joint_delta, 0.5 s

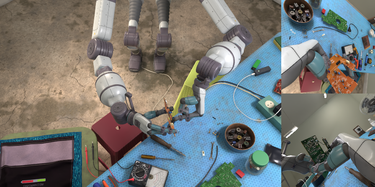R joints 98 7 -35 53 135 -36 -26, 1032 135 133, -7 100 -1, 90 6 44, 69, tips 55 -6 150, 20 112 156, 7 53 141. L joints 107 36 -44 85 63 -78 125, 1000 162 135, 38 -82 -42, -38 -56 74, 0, tips 30 -54 100, 26 -60 154, 8 -54 93. Torso joints 169. Camera 1746 44 1397, -56 -3 -83, -6 100 0

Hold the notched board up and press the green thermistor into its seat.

R500500500500500501500487t487527504i503476501m499504502 L494497504498506507497500t500500500i500500500m500500501
